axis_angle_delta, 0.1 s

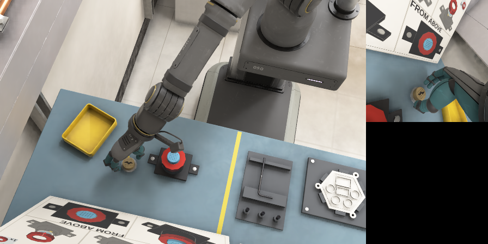R 541 -303 31, 0 0 -100, 66 -76 0, 42, tips 13 12 104, 18 67 105, 3 66 106. Base. Camera 815 -124 929, -41 -8 -91, -24 97 2

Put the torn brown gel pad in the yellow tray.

position: 0.0 0.0 -1.5; rotation: 0.01 0.03 -1.00 0.5; gripper: 3.3; thumb: 0.0 0.4 0.0; index: 0.0 -0.5 0.0; middle: 0.0 -0.6 0.0
base: 0.0 0.0 0.0
